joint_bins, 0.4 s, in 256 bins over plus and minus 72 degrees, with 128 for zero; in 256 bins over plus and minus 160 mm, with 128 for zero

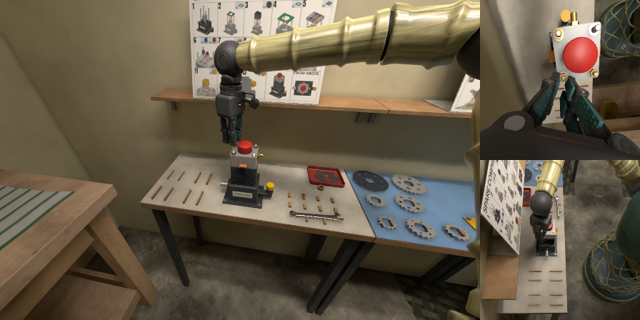R joints 131 22 67 98 -52 -80 8, 678 41 222, 0 1 -100, -84 54 1, 12. Torso joints 443. Camera 138 1 509, 82 2 -57, 2 -100 0

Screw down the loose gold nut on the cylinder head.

138 125 113 128 138 137 196 1 128
